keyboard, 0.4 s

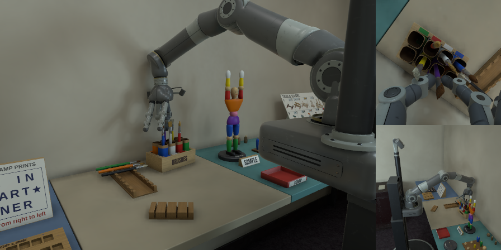R -99 230 1112, 7 99 -8, -29 -6 -95, 8, tips 0 -17 176, 30 120 161, 0 14 178, -30 118 163. Base. Camera 403, 0 20 98, 100 0 0

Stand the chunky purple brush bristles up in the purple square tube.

> f13 x4 index 0 1 -1 ring 0 1 -1
